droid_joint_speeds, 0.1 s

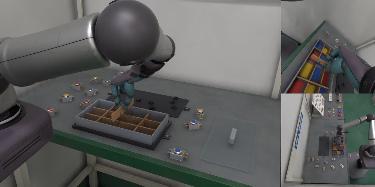R joints 89 71 73 102 -32 66 -93, 394 -165 77, 2 4 -100, 10 99 4, 0, tips 15 38 125, 24 53 126, 6 53 125, -10 43 56, -22 42 51. Torso joints 692. Camera -325 -510 501, 84 33 -43, 37 -93 0

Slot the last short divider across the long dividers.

[0.00, 0.00, 0.00, 0.00, 0.00, 0.00, 0.00, 1.00, 0.000, 0.000, 0.000, 0.000, 0.000, 0.000, 0.000, 0.000, 0.000, 0.000, 0.000, 0.000, 0.000, 0.000, 0.000, 0.000]
